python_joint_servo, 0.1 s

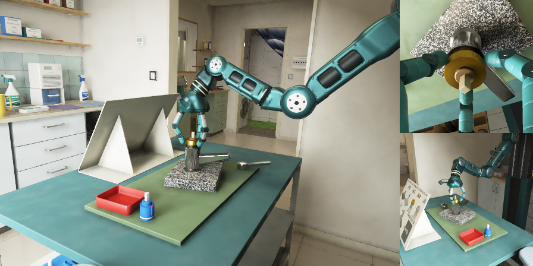R joints 3 38 78 20 -81 152, 628 6 144, 0 0 -100, -88 -48 0, 51, tips 0 -34 152, 29 17 153, -29 17 152. Torso joints 756. Camera 266 819 371, 38 -90 -22, -92 -39 4
arm.servo_j([0.059, 0.656, 1.368, 0.353, -1.416, 2.644])
arm.gripper.move(0.051)
arm.move_thumb(0.000, -0.034, 0.152)
arm.move_index(0.029, 0.017, 0.153)
arm.move_middle(-0.029, 0.017, 0.152)
torso.move(0.756)

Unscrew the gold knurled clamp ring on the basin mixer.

arm.servo_j([0.025, 0.636, 1.406, 0.193, -1.372, 2.868])
arm.gripper.move(0.033)
arm.move_thumb(0.000, -0.032, 0.152)
arm.move_index(0.024, 0.014, 0.153)
arm.move_middle(-0.026, 0.015, 0.152)
